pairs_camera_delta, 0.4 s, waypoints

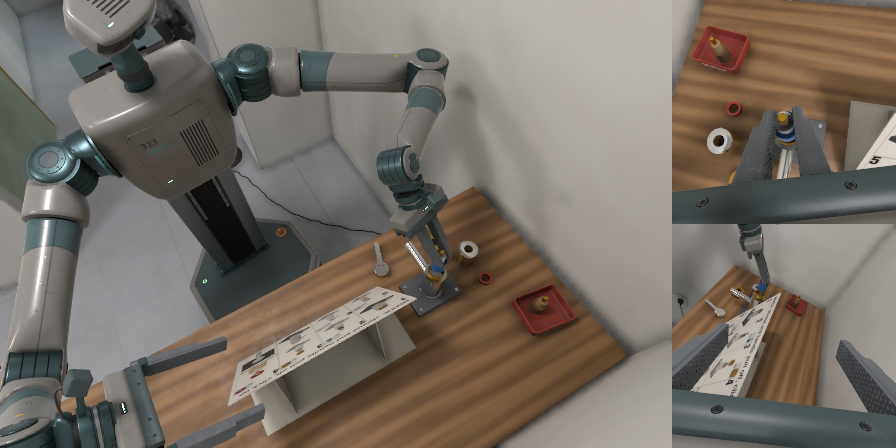R -151 231 615, 81 -15 57, 56 49 -67, 128. L 243 76 943, 46 74 48, -70 64 -32, 20. Base. Camera 1078, -8 -51 -86

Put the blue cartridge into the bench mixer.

R: position x=+0 y=+0 z=+0 rotation rx=+0.0 ry=+0.1 rz=+0.0 | L: position x=+3 y=+15 z=+25 grip=-20 | base forward=+0 left=-1 turn_left=+0.0
